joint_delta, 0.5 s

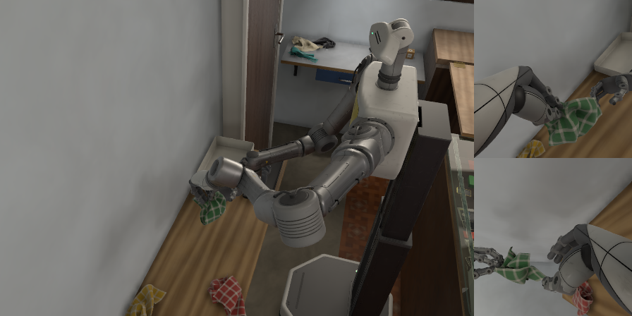R joints 19 6 -38 81 113 -29 24, 529 189 202, -23 90 36, 87 36 -35, 36, tips 14 25 134, 25 76 135, 7 77 135, -11 77 131. L joints 68 92 -91 133 48 -34 60, 543 309 342, -4 -10 -99, -93 36 0, 0, tips 17 -42 135, 26 -54 136, 6 -54 136, -12 -52 131. Torso joints 906. Base. Camera 178 1222 1371, 21 -72 -66, -96 -29 1

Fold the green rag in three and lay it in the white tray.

R496497501503504504506500t500501500i500500500m500500500r500500500 L504500499501508500492500t503473489i495514494m499507496r500500500 B500500500
